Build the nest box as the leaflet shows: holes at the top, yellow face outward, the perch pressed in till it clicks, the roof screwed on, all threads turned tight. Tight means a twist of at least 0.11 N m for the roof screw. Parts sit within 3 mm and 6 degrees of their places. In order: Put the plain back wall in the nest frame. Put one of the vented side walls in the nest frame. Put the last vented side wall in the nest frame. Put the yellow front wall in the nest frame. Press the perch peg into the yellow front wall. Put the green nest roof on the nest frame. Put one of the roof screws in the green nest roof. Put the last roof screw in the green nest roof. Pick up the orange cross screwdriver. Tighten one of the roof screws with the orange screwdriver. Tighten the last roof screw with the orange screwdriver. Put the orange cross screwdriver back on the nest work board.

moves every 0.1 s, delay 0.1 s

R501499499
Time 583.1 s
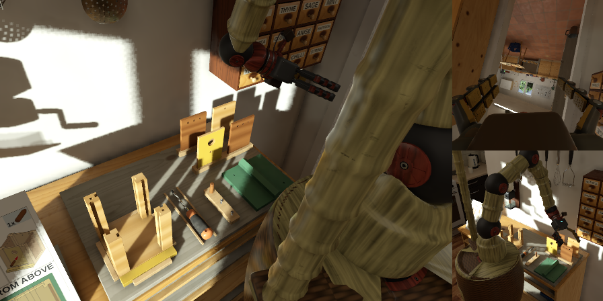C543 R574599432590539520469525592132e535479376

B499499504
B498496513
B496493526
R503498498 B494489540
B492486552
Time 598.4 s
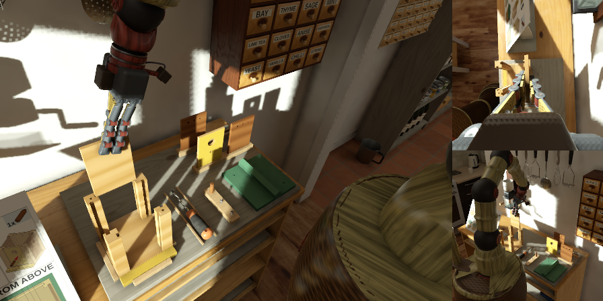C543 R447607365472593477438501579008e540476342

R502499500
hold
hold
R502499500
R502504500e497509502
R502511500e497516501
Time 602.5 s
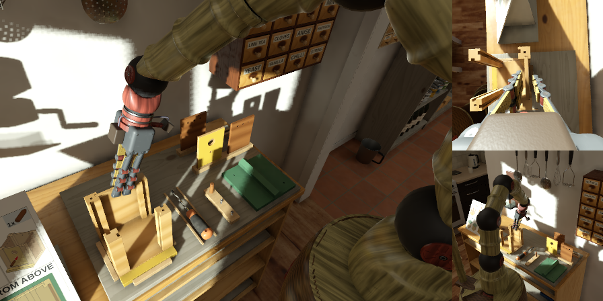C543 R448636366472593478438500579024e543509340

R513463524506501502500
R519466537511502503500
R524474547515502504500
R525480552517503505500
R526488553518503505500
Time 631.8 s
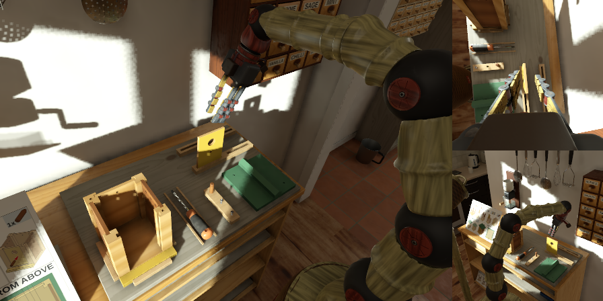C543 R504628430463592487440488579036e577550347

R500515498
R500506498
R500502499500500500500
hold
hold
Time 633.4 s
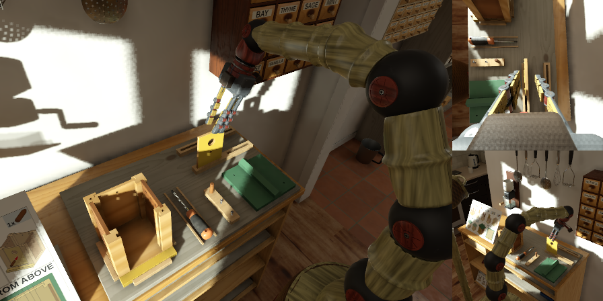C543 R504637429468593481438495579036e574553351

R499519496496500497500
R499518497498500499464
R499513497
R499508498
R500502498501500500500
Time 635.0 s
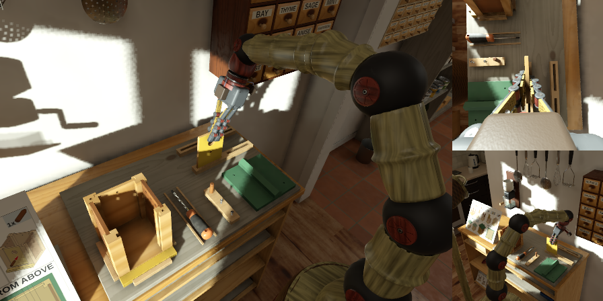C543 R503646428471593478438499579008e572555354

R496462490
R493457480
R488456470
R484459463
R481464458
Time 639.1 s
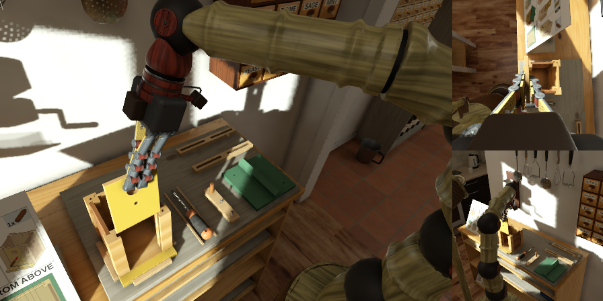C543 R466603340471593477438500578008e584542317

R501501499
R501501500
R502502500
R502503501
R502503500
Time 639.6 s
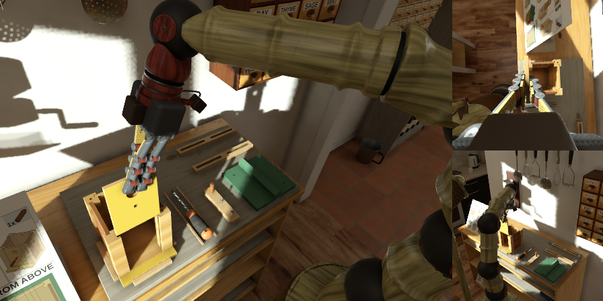C543 R466605340471593477438500579008e584542317

R502502500
R502502500
R501501500
hold
hold
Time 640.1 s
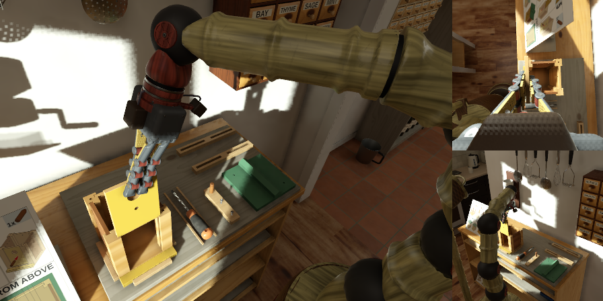C543 R466607340471593477438500579008e584543317

R502498500
hold
hold
R502511500
R502525500
R502540500
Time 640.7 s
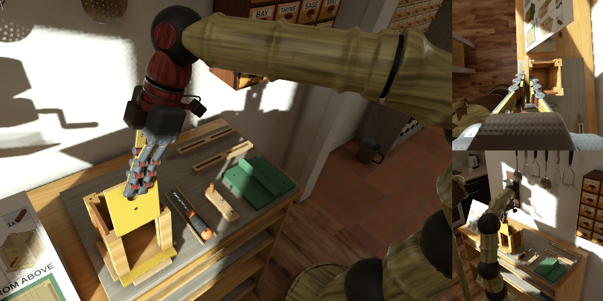C543 R466610340471593477438500579008e584543317

R502546501
R502549501
R502547500
R502539500
R502530500
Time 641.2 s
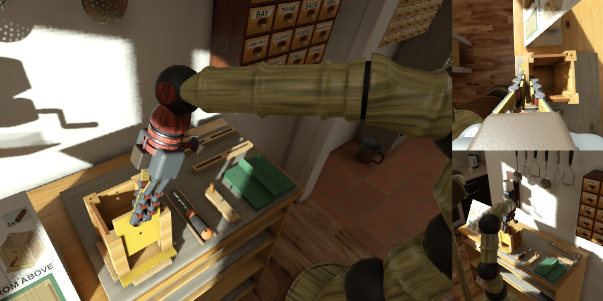C543 R466635340471593477438501579008e581545318

R502519500
R502513500
R502505500
hold
hold
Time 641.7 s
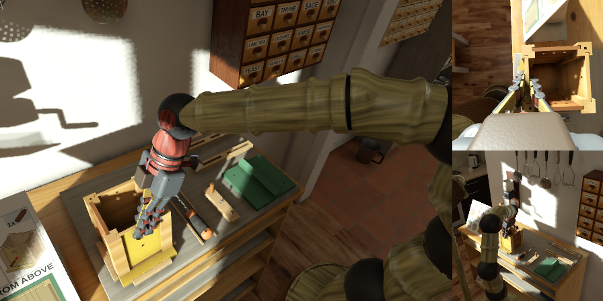C543 R466643340471593477438500579008e579546319

R502500500500500499516
R502499501
hold
hold
R501499500
hold
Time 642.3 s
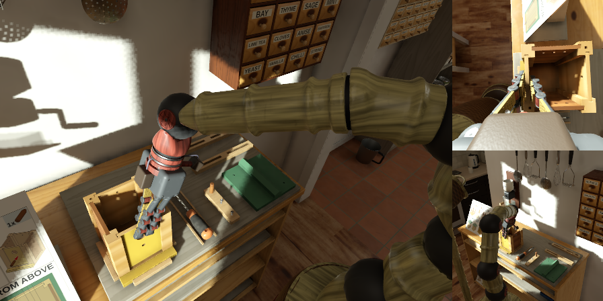C543 R466643340471593477438501579017e579546319

hold
hold
hold
hold
R502487501
R503475501500500501508
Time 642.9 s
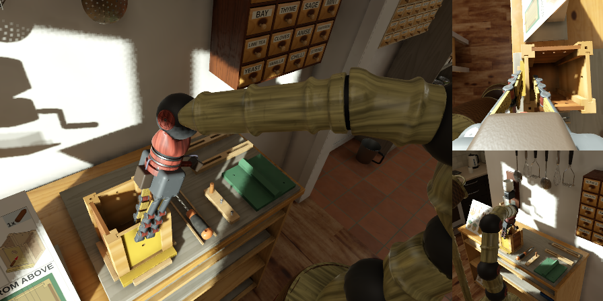C543 R466643340472593477438501579024e579546319

R506465504503499501500
R512465507506496502500
R521468515512492504500
R531476523518488507500
R536487527523485508500
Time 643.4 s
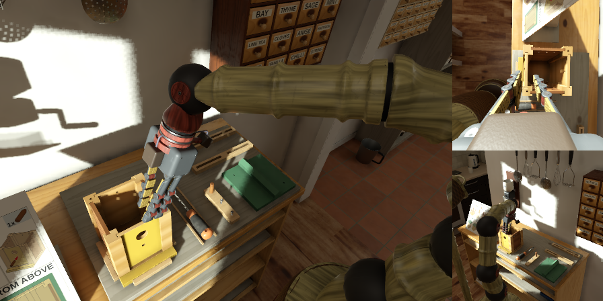C543 R474626347467594489431484571032e592544314

R536498528526484507500
R534507527528483504500
R531511526528483500500
R529514524528484496500
R528517524529485492500
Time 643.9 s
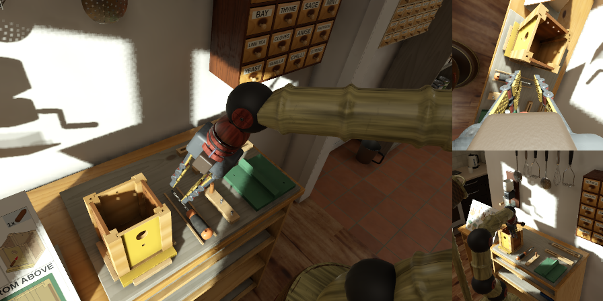C543 R489629359459589518419455537032e609546306

R527519523528485489500
R526520522526486485500
R524522523525488482500
R523525524524489480500
R521529526522490478500
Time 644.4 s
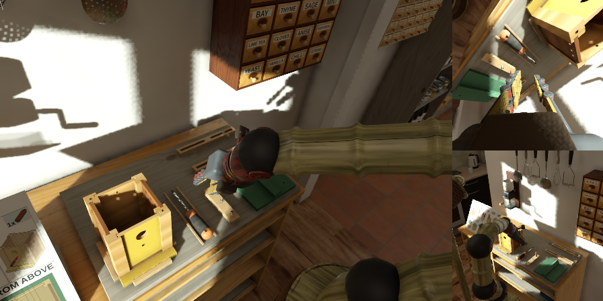C543 R502641373471580552405471492032e615549306

R520532527520491478500
R514533526516493483500
R507530522511495489500
R503522516506498495500
R501514510
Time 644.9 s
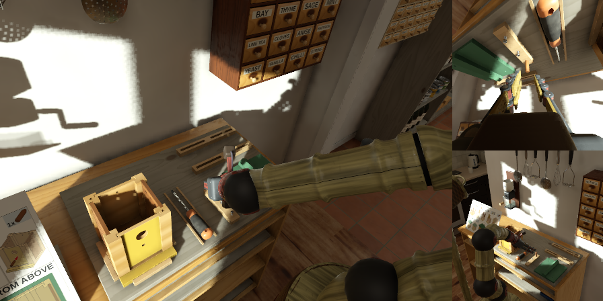C543 R507656385484571569403500478032e602551311

R501506504
hold
hold
R501499500
hold
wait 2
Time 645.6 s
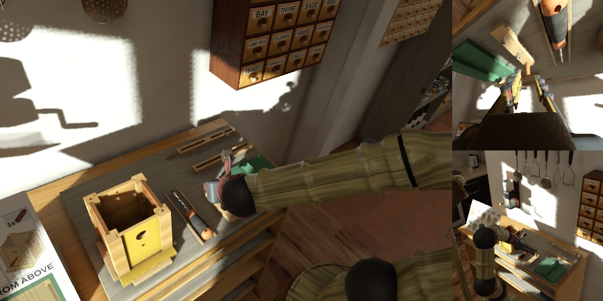C543 R506658386484571569402499478032e600551311

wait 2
R500506505
R499513510
R498518513
R498516512500499500468
R499513510500499500500
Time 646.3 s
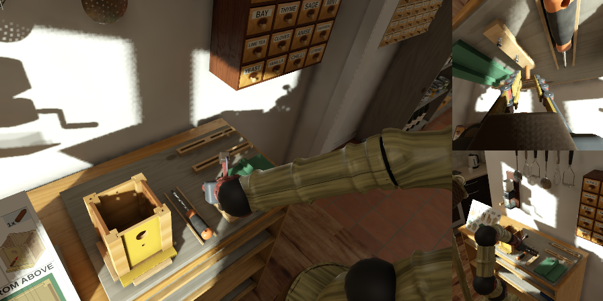C543 R505664390484571569402500478032e595552313

R500510507
R500505504500500500500
hold
hold
hold
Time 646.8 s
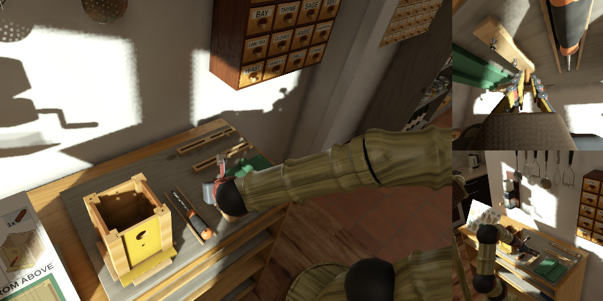C543 R504668393484571569403500477013e591554314

hold
hold
hold
R501487499500501501500e508501496
R501475496499503504500e516498492
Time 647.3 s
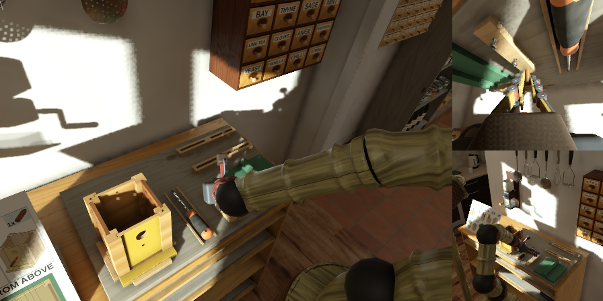C543 R504667393484571569403500478012e592554314

R501464483497510512500e527496488
R501462470495517520500e533497487
R501470459493523526500
R500479454491526531500
R499488454490528533500
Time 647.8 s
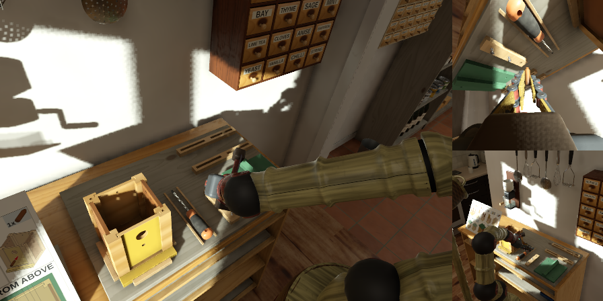C543 R505651377479571567407463509012e610554309

R499494456489529533500
R498498458488529532500
R496500460488529532500
R495502461487529532500
R495503461486528532500
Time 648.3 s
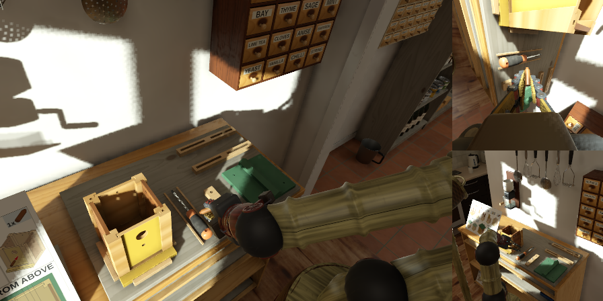C543 R504650355472571564458430558012e619560314

R494504462486528532500
R492504462485528532500
R489506462484529532500
R487507461484529531500
R483509460483528531500
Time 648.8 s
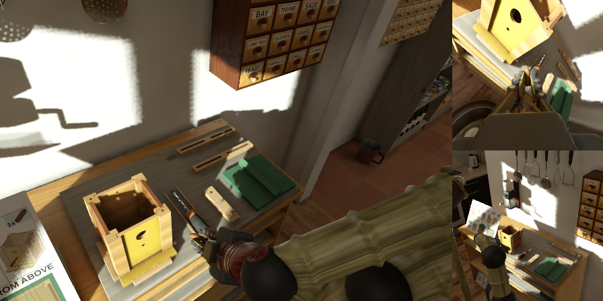C543 R499653335464571561530447579012e617565320

R477510461483527531500
R468511467483525529500
R461511477485523525500
R462508493488517519500
R468505506492511514500
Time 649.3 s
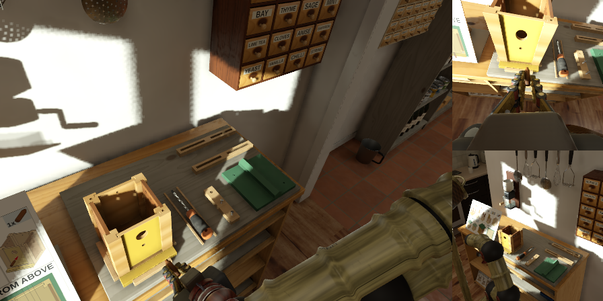C543 R483659320459570558576492564012e601569316

R480501513495505508500
R489499512
R496498507
hold
R501499500
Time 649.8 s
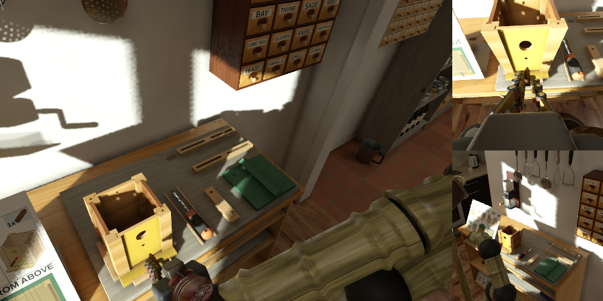C543 R476659324456570557579500561012e598570314

hold
hold
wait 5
R497497505500500501500
R494496509500500502500
R493497511
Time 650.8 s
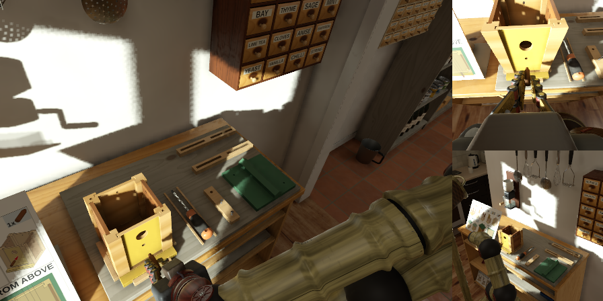C543 R475659325456570557579500561012e598570314

R495497509
R497498506
Re503508500
R501498500
hold
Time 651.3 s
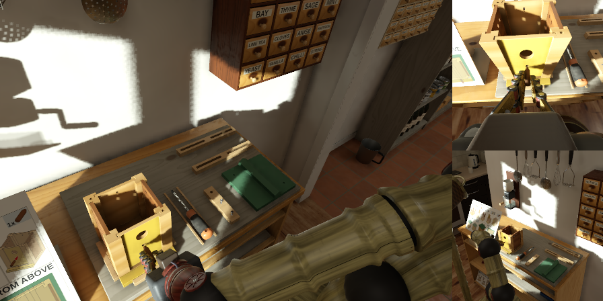C543 R473659328455569557579501561012e597571314

Re502504501
R501499501
R500498502
R500498503
R499498503
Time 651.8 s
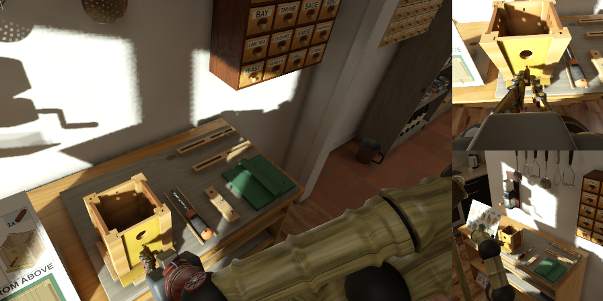C543 R473658329455569557579501561012e597571314

hold
R500499502
R500498502
R499498503
R499498503
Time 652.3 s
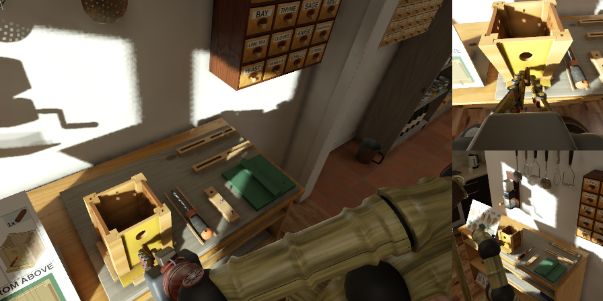C543 R472658330455569557579501561012e597571313

R499498503
hold
R501498500
hold
hold
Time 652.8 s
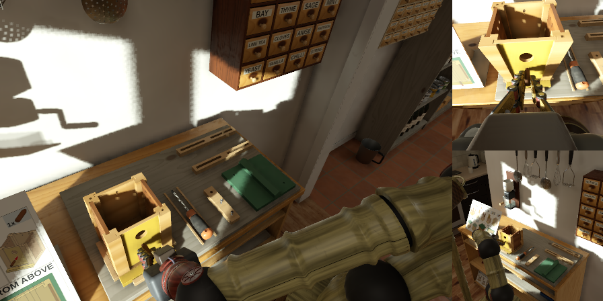C543 R471658330455569557579501561012e596571313

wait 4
R501498501
R501498502
R500498502
R500498503
hold
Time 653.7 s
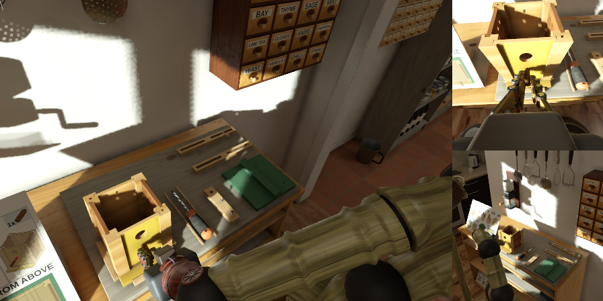C543 R471658330455569557579501561012e596571313

hold
R500499503
hold
hold
R499499503
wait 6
R499499504
hold
hold
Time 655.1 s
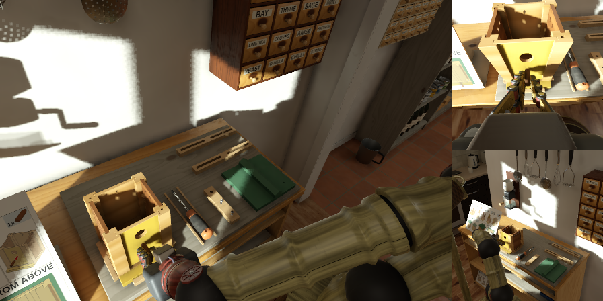C543 R471658331455569557579501561012e596571313

R500500503
hold
R499500504
hold
hold
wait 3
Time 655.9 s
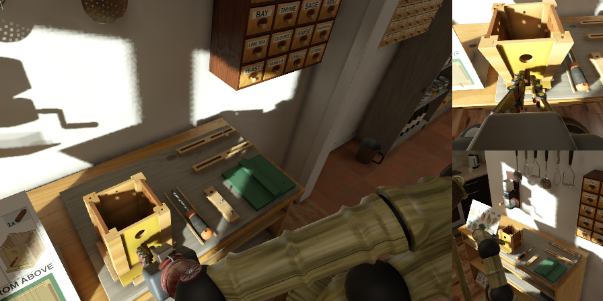C543 R471658331455569557579501561012e596571313

hold
hold
R499499504
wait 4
R499499503
R499499504
hold
hold
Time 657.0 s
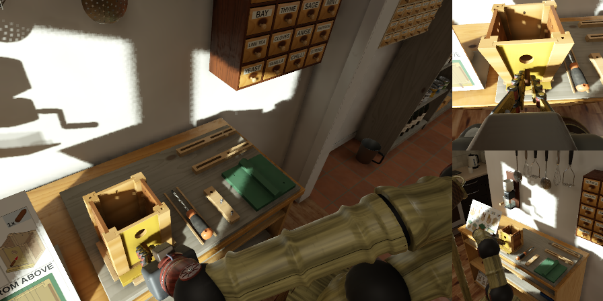C543 R470658331455569557579501561012e596571313

hold
R501500500
R502500500
R503500499
R503498498
R503498498
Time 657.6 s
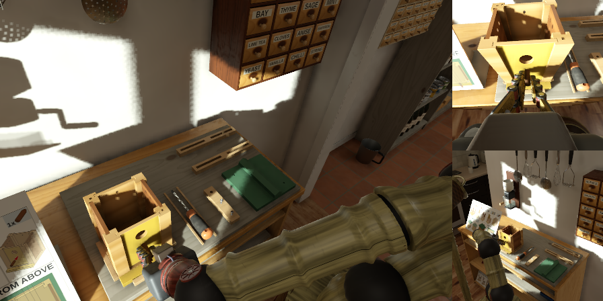C543 R471658331455569557579501561012e596571313

hold
hold
R502498499500500500515
hold
hold
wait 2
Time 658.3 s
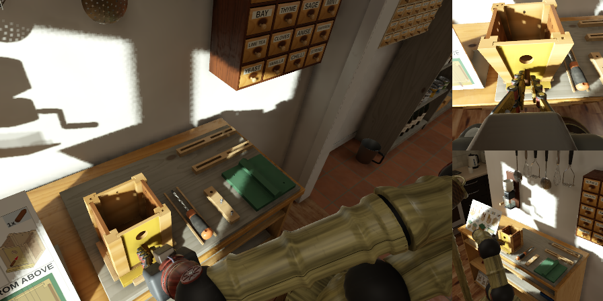C543 R471658331455569557579501561016e596571313

hold
hold
hold
hold
hold
R506490494
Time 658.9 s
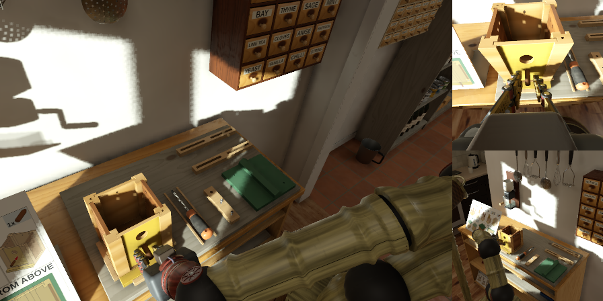C543 R471658331455569557579501561027e596571313

R511482488500500500529
R517475485
R522474489499500500500
R532473499498500499500
R542475511498500498500
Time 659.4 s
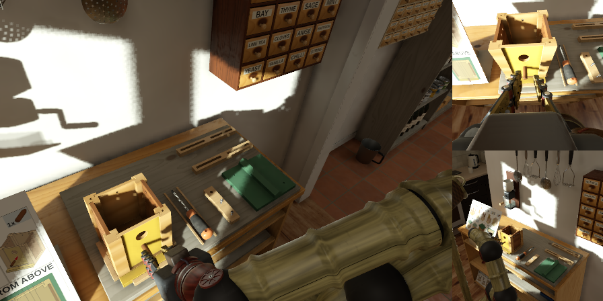C543 R480647326455570556579502561035e608569317

R548480523498500498500
R548486530497501497500
R547492535496501497500
R545495537496501496500
R545496538496501496500
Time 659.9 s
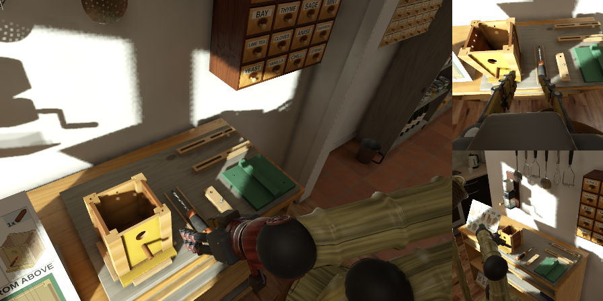C543 R501642340457574552579502562056e630571319

R544496538496501496500
R542497537497501496500
R539498536497500496500
R536499535497500496500
R534500534497501497500
